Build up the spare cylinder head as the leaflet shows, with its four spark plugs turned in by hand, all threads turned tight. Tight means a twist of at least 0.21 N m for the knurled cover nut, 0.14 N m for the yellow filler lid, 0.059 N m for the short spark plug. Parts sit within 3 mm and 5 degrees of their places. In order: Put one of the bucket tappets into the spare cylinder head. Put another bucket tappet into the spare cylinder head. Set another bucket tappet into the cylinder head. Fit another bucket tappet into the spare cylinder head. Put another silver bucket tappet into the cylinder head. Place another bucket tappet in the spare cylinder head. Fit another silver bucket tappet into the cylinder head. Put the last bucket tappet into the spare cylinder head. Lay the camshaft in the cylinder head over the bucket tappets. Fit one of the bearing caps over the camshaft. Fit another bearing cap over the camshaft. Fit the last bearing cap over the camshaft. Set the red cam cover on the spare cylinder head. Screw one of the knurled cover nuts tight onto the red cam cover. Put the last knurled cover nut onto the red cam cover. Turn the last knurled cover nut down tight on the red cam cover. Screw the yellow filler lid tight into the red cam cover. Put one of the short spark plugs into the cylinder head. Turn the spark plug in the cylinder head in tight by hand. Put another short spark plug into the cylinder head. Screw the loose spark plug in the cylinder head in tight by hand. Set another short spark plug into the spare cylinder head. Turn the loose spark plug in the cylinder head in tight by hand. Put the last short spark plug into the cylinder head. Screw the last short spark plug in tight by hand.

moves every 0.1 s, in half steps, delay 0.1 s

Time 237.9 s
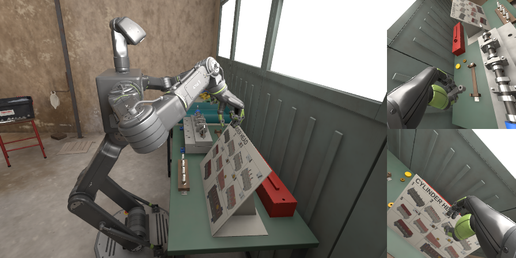C524 R537569423500600500596500527025t515527624i524567626m506567625r490540566l479539560e472547355 L533590575516598507446503584009t515466624i524443625m507442625r490458556l478458551e448569600

B515459570
B513463564
B512466558
B510470550
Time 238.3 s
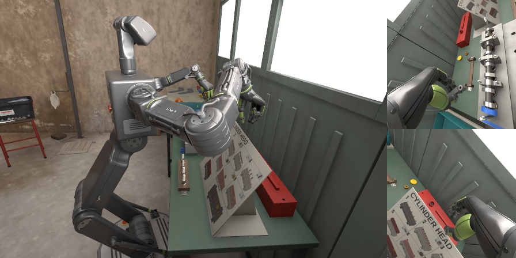C524 R556569434500600500589500546025t515527624i524567626m506567625r490540566l479539560e508547354 L521590582514598510429503571009t515466624i524443625m507442625r490458556l478458551e432569589

B509475543
B507480535
B505484526
B503489517
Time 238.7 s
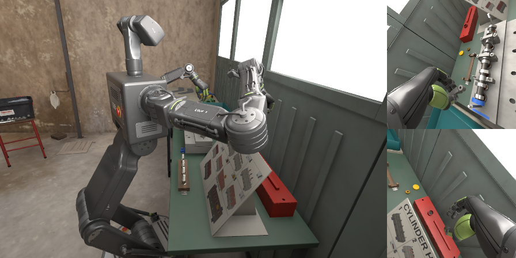C524 R566569443500600500583500556025t515527624i524567626m506567625r490540566l479539560e531547358 L514590585513598512422503562009t515466624i524443625m507442625r490458556l478458551e424569580

hold
hold
hold
hold
